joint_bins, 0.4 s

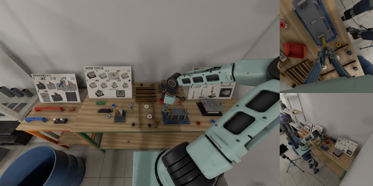R joints 63 50 68 127 -63 52 -30, 405 -52 112, 0 1 -100, -97 24 0, 9. Torso joints 446. Base. Camera -1 135 731, 68 1 -74, 1 -100 0

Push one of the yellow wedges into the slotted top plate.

131 129 129 128 127 129 117 1 128 128 128 128
